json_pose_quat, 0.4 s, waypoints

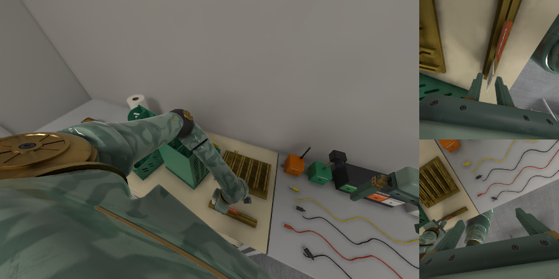R 407 -234 386, 0 0 -100, 0 -100 0, 110. L 283 142 70, -4 25 -97, -97 -23 -2, 28. Base. Head 36 48. Camera 87 46 740, 54 39 -74, 59 -81 0
{"right": {"position": [0.407, -0.234, 0.386], "rotation": [0.000, 1.000, 0.000, -0.001], "gripper": 0.110}, "left": {"position": [0.283, 0.142, 0.070], "rotation": [0.086, -0.780, 0.613, 0.096], "gripper": 0.028}, "base": [0.000, 0.000, 0.000], "head": [0.628, 0.838]}

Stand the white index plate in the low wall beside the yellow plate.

{"left": {"rotation": [0.086, -0.780, 0.612, 0.096], "gripper": 0.006}}
